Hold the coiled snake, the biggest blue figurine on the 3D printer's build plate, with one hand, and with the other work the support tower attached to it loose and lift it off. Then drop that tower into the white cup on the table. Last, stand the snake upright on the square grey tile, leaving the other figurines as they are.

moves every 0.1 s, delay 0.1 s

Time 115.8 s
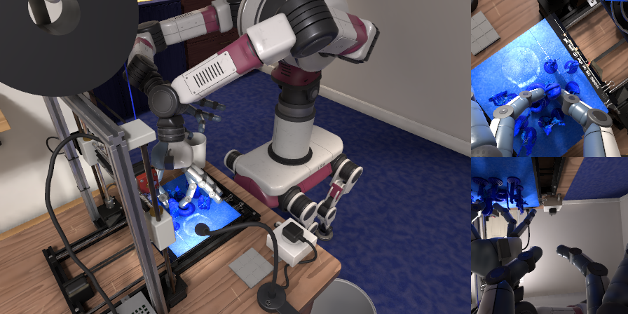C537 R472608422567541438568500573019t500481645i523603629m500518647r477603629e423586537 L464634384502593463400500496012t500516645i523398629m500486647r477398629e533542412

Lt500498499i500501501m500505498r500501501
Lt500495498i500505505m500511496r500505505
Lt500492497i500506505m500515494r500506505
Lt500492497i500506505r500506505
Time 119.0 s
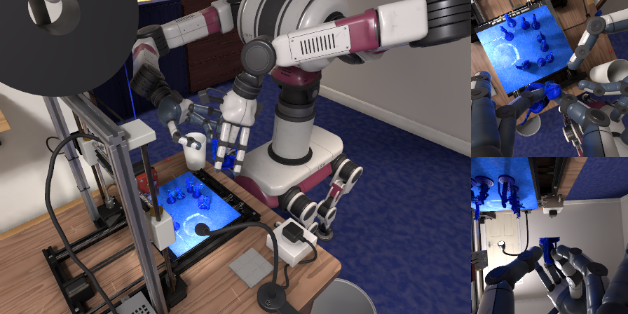C537 R478613416567541438568500573019t500481645i523603629m500518647r477603629e426588531 L491610407463593498482495598008t500514644i523414642m500488646r477413642e588535399

hold
L500500500500500500500
R500500500
R504502496
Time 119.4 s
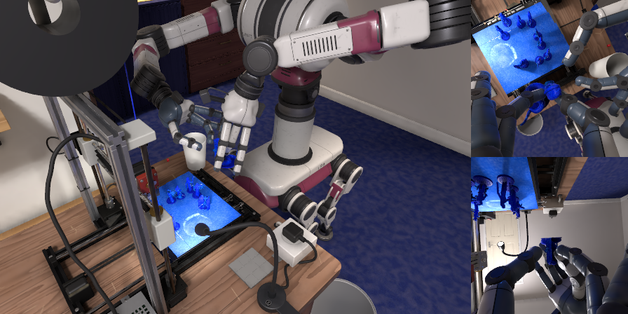C537 R478613416567541438568500573019t500481645i523603629m500518647r477603629e426588531 L491611407464593498483496598008t500514644i523414642m500488646r477413642e588535399

R510505488501498500500
R514507484
R514507485501499499500
R511506490
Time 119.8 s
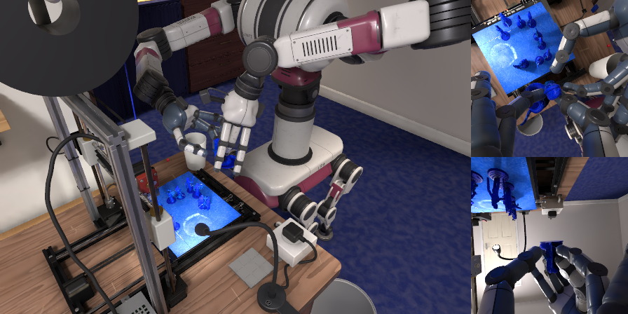C537 R483616411568541440567499574019t500481645i523603629m500518647r477603629e429590525 L491611407464593498483496598008t500514644i523414642m500488646r477413642e588535399

R508504493500500500500
R505503496
hold
hold
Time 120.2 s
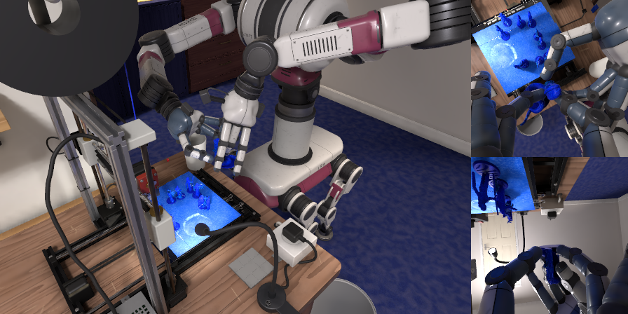C537 R485617409568541440567499574019t500481645i523603629m500518647r477603629e431590522 L491611407464593498483496598008t500514644i523414642m500488646r477413642e588535399

hold
Rt500505500m500494500
R501500501
hold
Rt500505500m500494500
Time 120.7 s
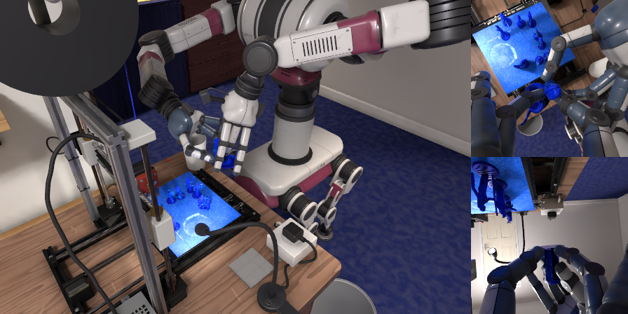C537 R486617409568541439567499574011t500484645i523603629m500513647r477603629e431590523 L491611407464593498483496598008t500514644i523414642m500488646r477413642e588535399

Rt500505500m500494500
Rt500499500m500494500
Rt500502499m500496498
Rt500507497i500496503m500489495r500497503
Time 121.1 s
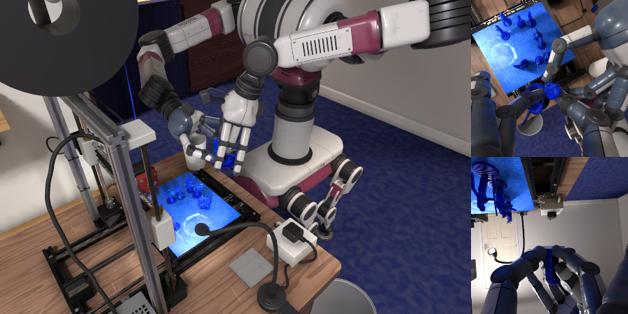C537 R486617409568541440567499574007t500485645i523603629m500509648r477603629e431590523 L491611407464593498483496598008t500514644i523414642m500488646r477413642e588535399

R500499500t500513494i500494505m500484491r500494505
R500498500t500514494i500494505m500482491
R500496500t500514494i500494505r500494505
R500495500i500494505r500494505
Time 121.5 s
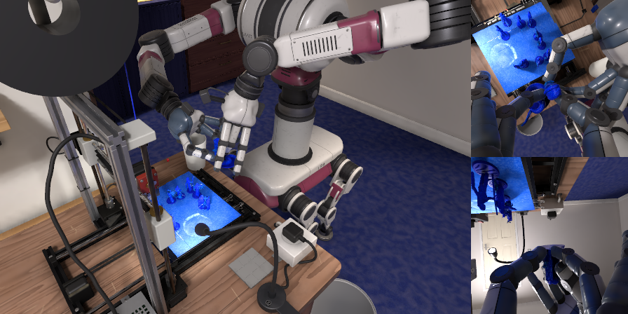C537 R485616409568541439567499574003t500487644i523596635m500507646r477597634e431590523 L491610407464593498483496598008t500514644i523414642m500488646r477413642e588535399

R500494500i500493505r500494505
R500494500i500493504r500493505
R500494500i500493504
R500494500i500493504
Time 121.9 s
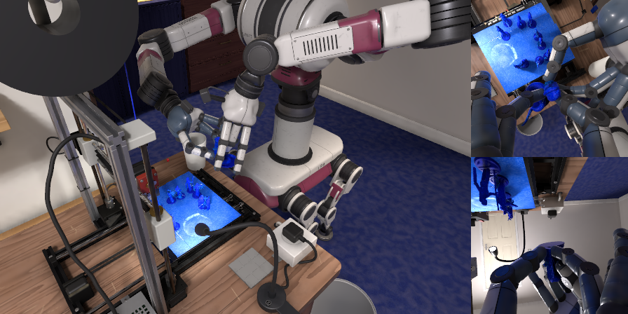C537 R485615409568541439567499574003t500487644i523588640m500507646r477590639e430589523 L491610407464593498483495598008t500513644i523414642m500488646r477413642e589535399

R501494500i500493504r500497502
Ri500493504r500497502 L499503500
Ri500493503
hold
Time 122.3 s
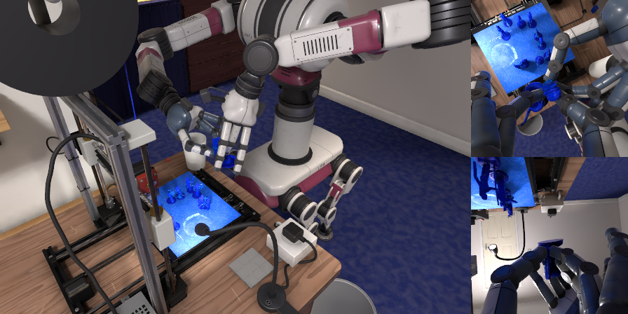C537 R485614409568541439567499574001t500488644i523581644m500506646r477587641e430588523 L491610407464593498483496598008t500513644i523414642m500488646r477413642e589535399

hold
R499499499
R496500499
R493501499
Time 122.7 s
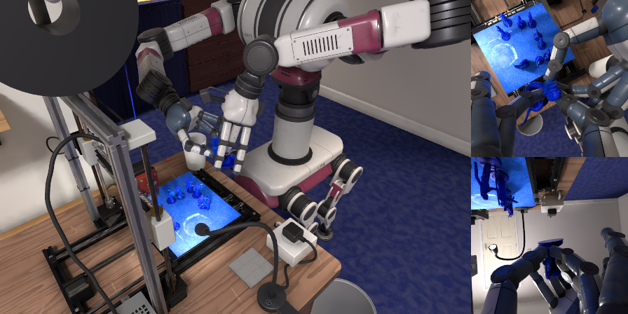C537 R484614409568541440567499575000t500488644i523578645m500506646r477586642e430589523 L491610407464593498483496598008t500513644i523414642m500488646r477413642e589535399

R491501499
R489501500
R488502502
R486501505
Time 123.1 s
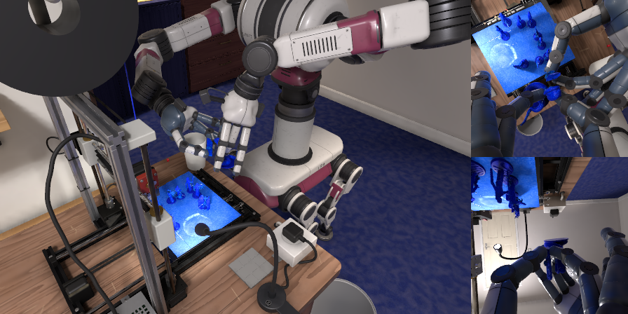C537 R480614409568541440567499575000t500488644i523578645m500506646r477586642e430589523 L491611407464593498483496598008t500514644i523414642m500488646r477413642e588535399

R487501507
R492500505
hold
hold
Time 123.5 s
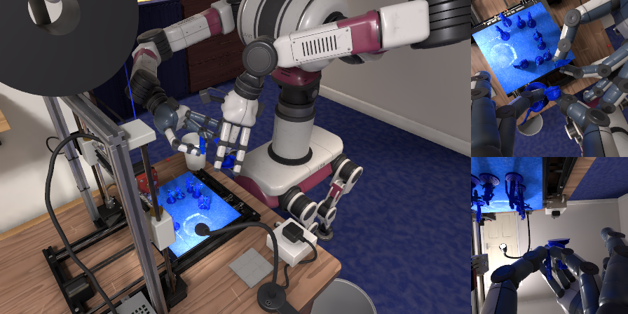C537 R477614411568541440567499574000t500488644i523578645m500506646r477586642e429590525 L491611407464593498483496598008t500514644i523414642m500488646r477413642e588535399

hold
R496501512 L505500487500504500500
R493501526 L511502472500508499500
R490503539 L516505459500512499500
R489504546 L518508451499515499500
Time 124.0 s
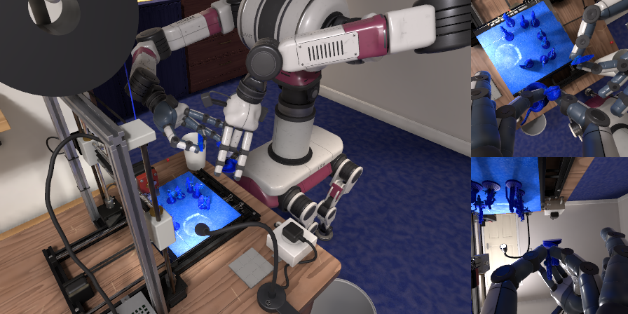C537 R474615420568541439567499574000t500488644i523578645m500506646r477586642e424590535 L495611397464593502494496600008t500514644i523414642m500488646r477414642e593540397

R488508549 L519515449499516499500
R488512549 L519521450499516499500
R488519547 L518528454498517498500
R489524543 L516534458498517498500
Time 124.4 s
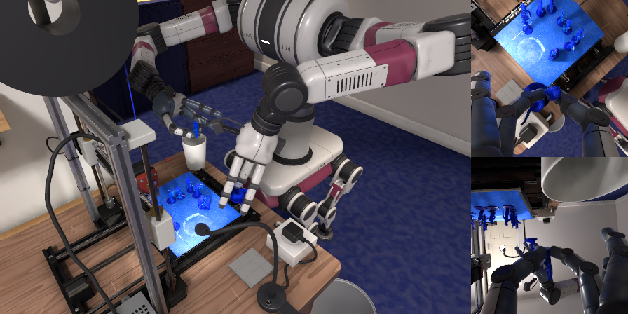C537 R469620441568541439567499574000t500488644i523578645m500506646r477586642e419592555 L503620377467594510517496598008t500514644i523414642m500488646r477414642e597549395

R492525532 L513541464498516499500
R495523520 L511544470498515499500
R499514509 L508540478498510500500
R499505503 L505531486499504500500
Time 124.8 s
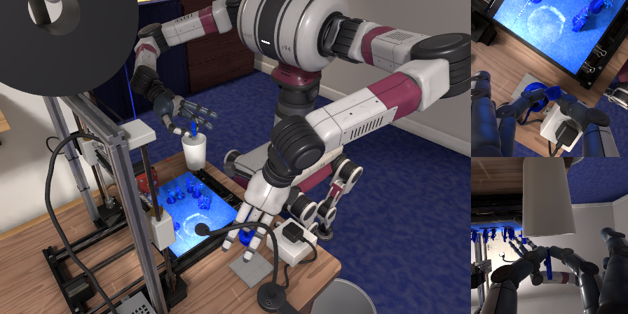C537 R466629450568541439567499574000t500488644i523578645m500506646r477586642e420597565 L508635365471595515536497593008t500514644i523414642m500488646r477414642e592558392

L503517494499501500500
hold
hold
L500500500
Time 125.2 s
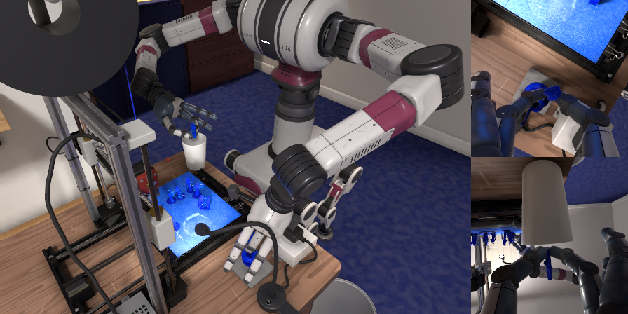C537 R466629451568541439567499574000t500488644i523578645m500506646r477586642e420597565 L509641363471595514538498593008t500514644i523414642m500488646r477414642e591560392

Rt500509496m500489495
Rt500503499m500496499 L499502500
Rt500499500m500501500 L499504500499500499500t500486494m500525487
Rt500498500m500502500 L499507500
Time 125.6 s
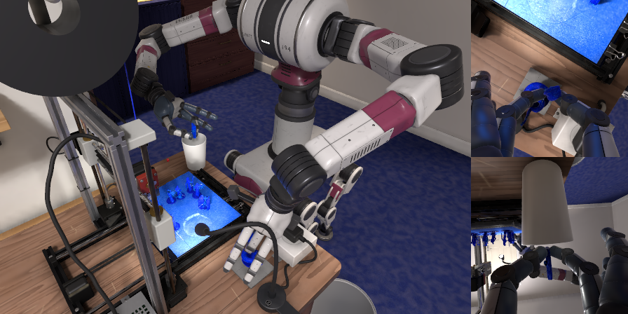C537 R466629450568541439567499574002t500487644i523578645m500507646r477586642e420597565 L508642362471595514538498593008t500514644i523414642m500488646r477414642e590560392

Rt500497500m500503500 L500509500
Rt500496500m500504500 L500509500499500499500
R500499501t500490500i500511494m500512500r500508495 L499509499
R499490501t500492500i500517491r500508494 L499509500
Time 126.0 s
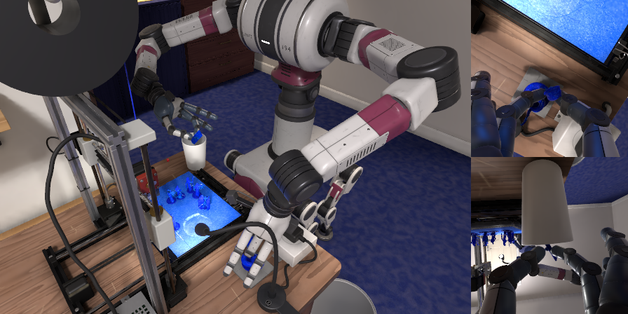C537 R466629451568541440567499574011t500483645i523579644m500512646r477587641e420597565 L508646362472595513538499593008t500514644i523414642m500488646r477414642e589561392

R498480502r500508494 L500508500
R493471506i500512492r500508494 L500506500
R489468510i500510492r500509492 L500505500
R487473512
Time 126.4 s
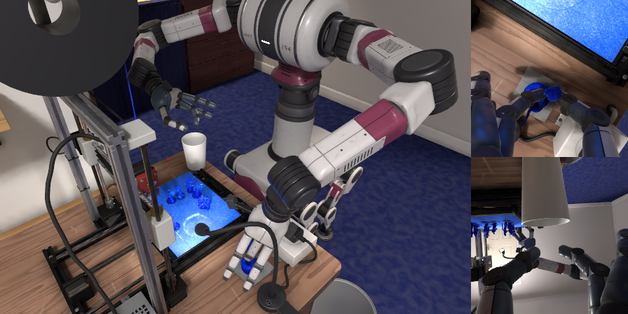C537 R463616454568541439567499574026t500477645i523598633m500521646r477599632e418591568 L508649362472595513538499593008t500514644i523414642m500488646r477414642e588563392

R488481510i500506495r500504496
R493490506r500503498
Rr500502498
Rr500504496
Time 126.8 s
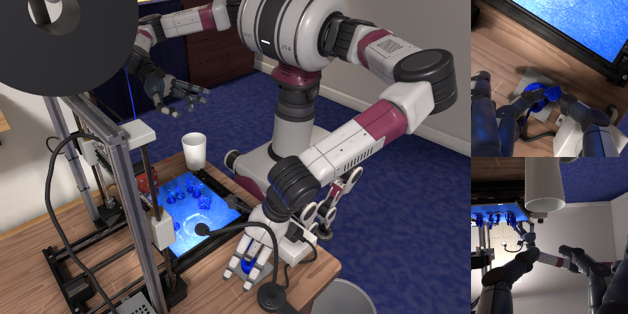C537 R460613456568541439567499574026t500477645i523602629m500521646r477600632e418588571 L508649362472595513538499593008t500514644i523414642m500488646r477414642e588563392

hold
Lt500489496m500519492
Lt500496499m500507498
Lt500501500m500499500
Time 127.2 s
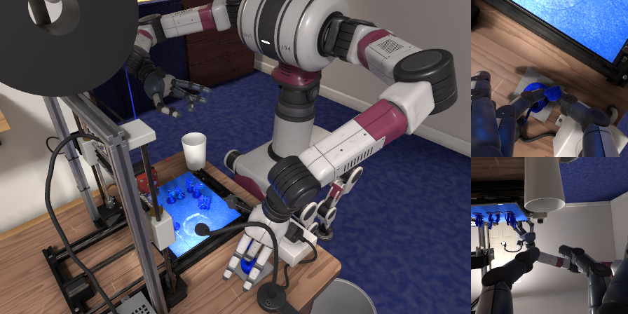C537 R460613456568541440567499574026t500477645i523602629m500521646r477602629e418588571 L508649362472595513538499593008t500514644i523414642m500488646r477414642e588563392

Lt500502500m500498500
Lt500504500m500497500
Lt500504500m500497500
Lt500508500i500492495m500492500r500492495
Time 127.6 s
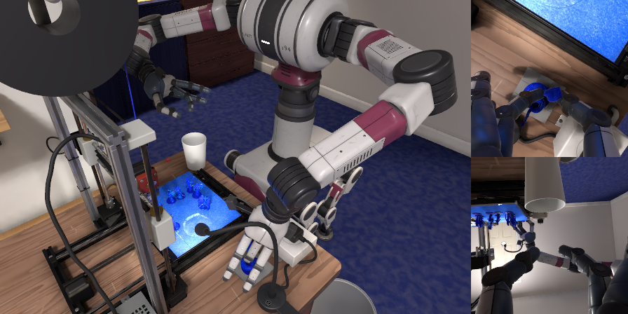C537 R460613456568541440567499574026t500477645i523602629m500521646r477602629e418588571 L508649362472595513538499593015t500517644i523414642m500485646r477414642e588563392

Lt500506500i500491494r500491494
Lm500495500
Li500493494r500493494
Li500495496r500495496
L501497500
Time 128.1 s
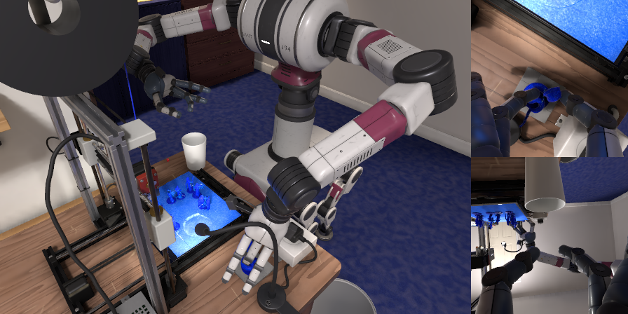C537 R460613456568541439567499574026t500477645i523602629m500521646r477602629e418588571 L508649362472595513538499593026t500523644i523405635m500478646r477405635e588563392

L502492499i500495496r500495496
L504485498
L506479498i500496496r500496496
L505471503i500497497r500497497
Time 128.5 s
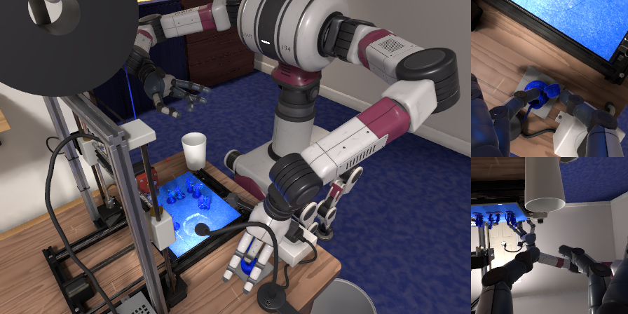C537 R460613456568541440567499574026t500477645i523602629m500521646r477602629e418588571 L509645362472595513538499593027t500523644i523400632m500478646r477400632e591561392

L503464508i500497497r500497497
L501461510
L501464510
L501471508
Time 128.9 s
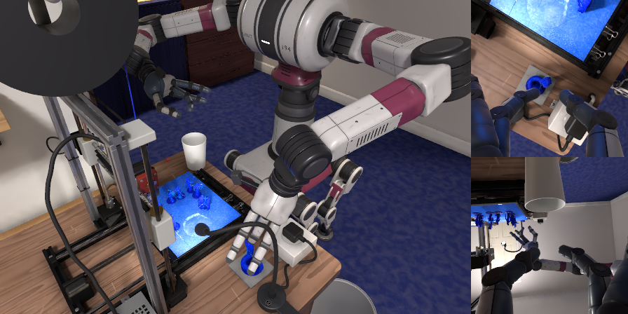C537 R460613456568541440567499575026t500477645i523602629m500521646r477602629e418588571 L511630365472595512538499593027t500523644i523401632m500478646r477401632e596555394

L501479506r500496496
L501488503i500496496
hold
hold
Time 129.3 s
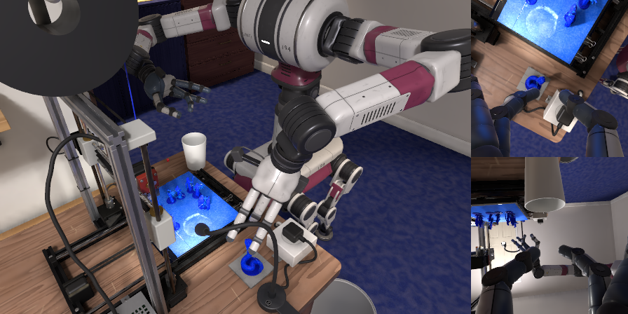C537 R460613456568541440567499574026t500477645i523602629m500521646r477602629e418588571 L511622367472595512538499593027t500523644i523400632m500478646r477400632e598553394

hold
hold
hold
hold
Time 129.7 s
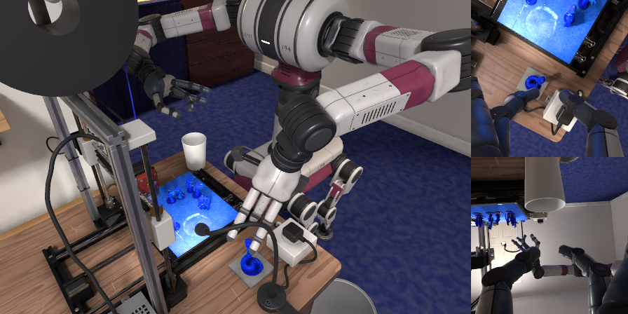C537 R460613456568541440567499574026t500477645i523602629m500521646r477602629e418588571 L511622367472595513538499593027t500523644i523400632m500478646r477400632e597553394

hold
hold
hold
hold
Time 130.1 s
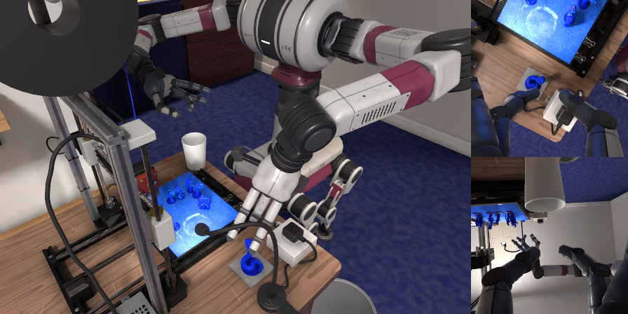C537 R460613456568541440567499574026t500477645i523602629m500521646r477602629e418588571 L511622367472595513538499593027t500523644i523400632m500478646r477400632e597553394

done
